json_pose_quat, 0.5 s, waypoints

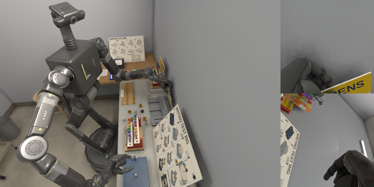R 458 -430 234, 97 21 16, -26 87 42, 9, tips 15 30 124, 16 64 125, 6 44 74, -10 41 66, -21 39 60. L 568 191 160, 43 -31 -85, -89 -31 -33, 0, tips 15 -39 124, 24 -53 125, 6 -52 125, -10 -42 57, -22 -41 52. Base. Camera 599 -689 928, -21 71 -67, 97 25 -4
{"right": {"position": [0.458, -0.430, 0.234], "rotation": [0.722, 0.074, 0.643, 0.243], "gripper": 0.009, "thumb": [0.015, 0.030, 0.124], "index": [0.016, 0.064, 0.125], "middle": [0.006, 0.044, 0.074], "ring": [-0.010, 0.041, 0.066], "little": [-0.021, 0.039, 0.060]}, "left": {"position": [0.568, 0.191, 0.160], "rotation": [0.007, -0.762, 0.585, -0.276], "gripper": 0.000, "thumb": [0.015, -0.039, 0.124], "index": [0.024, -0.053, 0.125], "middle": [0.006, -0.052, 0.125], "ring": [-0.010, -0.042, 0.057], "little": [-0.022, -0.041, 0.052]}, "base": [0.000, 0.000, 0.000]}

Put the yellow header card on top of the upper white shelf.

{"right": {"gripper": 0.010, "index": [0.015, 0.065, 0.125], "middle": [0.006, 0.044, 0.073]}, "left": {"position": [0.554, 0.144, 0.231], "rotation": [-0.060, -0.717, 0.630, -0.291], "thumb": [0.016, -0.049, 0.121], "index": [0.023, -0.049, 0.124], "middle": [0.006, -0.048, 0.123], "ring": [-0.011, -0.042, 0.057], "little": [-0.022, -0.042, 0.051]}}
